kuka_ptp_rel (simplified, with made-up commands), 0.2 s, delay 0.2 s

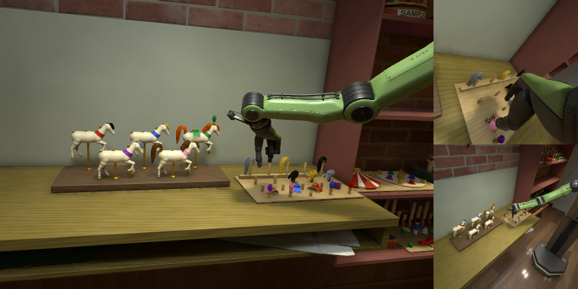R joints 29 40 51 -109 116, 383 -590 116, -6 0 -100, -83 -55 5, 28, tips 15 17 125, 15 76 126, 7 44 74, -10 40 66. Torso joints 811. Base. Camera 817 310 412, -27 -93 -25, -96 26 7

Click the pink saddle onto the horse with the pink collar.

PTP_REL {A1 -0.19, A2 -0.72, A3 -1.56, A4 -0.26, A5 3.97}
GRIP(27.6)
